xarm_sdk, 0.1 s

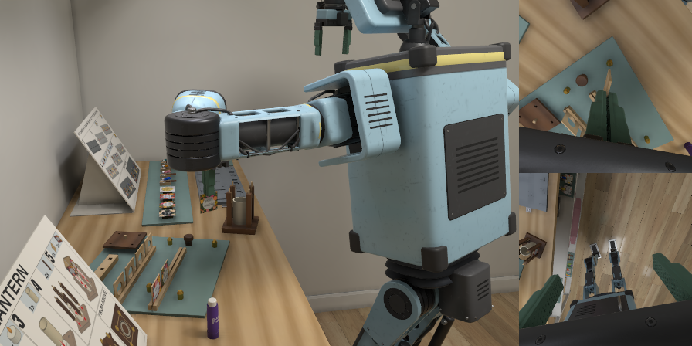R 417 -113 491, 0 0 -100, 0 -100 0, 110. L 313 405 168, 1 0 -100, -100 -2 -1, 1. Base. Camera -634 963 578, 76 -57 -31, -60 -80 1
right.set_servo_cartesian([416.9, -113.1, 490.9, -180.0, -0.2, 0.0])
right.set_gripper_position(850)
left.set_servo_cartesian([312.6, 405.3, 168.1, -179.3, 0.1, -88.7])
left.set_gripper_position(10)
base.move(0.0, 0.0, 0.0)

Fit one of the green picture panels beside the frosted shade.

right.set_servo_cartesian([417.2, -113.2, 490.6, -180.0, -0.2, 0.0])
left.set_servo_cartesian([321.1, 382.8, 176.1, -179.3, 0.1, -97.7])
left.set_gripper_position(2)
base.move(-0.1, 0.0, 0.0)
